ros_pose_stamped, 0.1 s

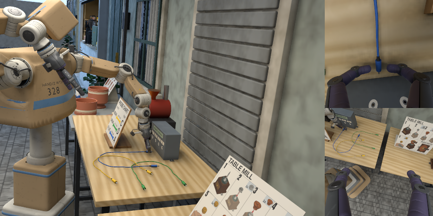R 289 -260 468, 48 35 -81, 67 -74 7, 126, tips 0 -74 146, 0 74 147. L 436 417 10, 20 9 -98, -38 93 0, 31, tips 0 24 130, 0 -23 130. Base. Camera 805 -1354 710, -17 96 -23, 98 19 9
right_pose: {position: {x: 0.2894, y: -0.2601, z: 0.4677}, orientation: {x: -0.883, y: -0.350, z: -0.301, w: 0.080}}
right_gripper: {position: 0.1261}
right_thumb: {thumb_x: 0.0000, thumb_y: -0.0744, thumb_z: 0.1461}
right_index: {index_x: 0.0000, index_y: 0.0736, index_z: 0.1467}
left_pose: {position: {x: 0.4358, y: 0.4165, z: 0.0097}, orientation: {x: -0.192, y: 0.975, z: 0.023, w: 0.109}}
left_gripper: {position: 0.0308}
left_thumb: {thumb_x: 0.0000, thumb_y: 0.0241, thumb_z: 0.1298}
left_index: {index_x: 0.0000, index_y: -0.0234, index_z: 0.1301}
base: {forward: 0.0000, left: 0.0000, turn_left: 0.000}

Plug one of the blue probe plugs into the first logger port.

right_pose: {position: {x: 0.2888, y: -0.2600, z: 0.4677}, orientation: {x: -0.883, y: -0.350, z: -0.301, w: 0.080}}
left_pose: {position: {x: 0.4367, y: 0.4167, z: 0.0004}, orientation: {x: -0.191, y: 0.975, z: 0.023, w: 0.111}}
left_gripper: {position: 0.0235}
left_thumb: {thumb_x: 0.0000, thumb_y: 0.0206, thumb_z: 0.1281}
left_index: {index_x: 0.0000, index_y: -0.0154, index_z: 0.1274}
base: {forward: 0.0001, left: -0.0002, turn_left: 0.000}
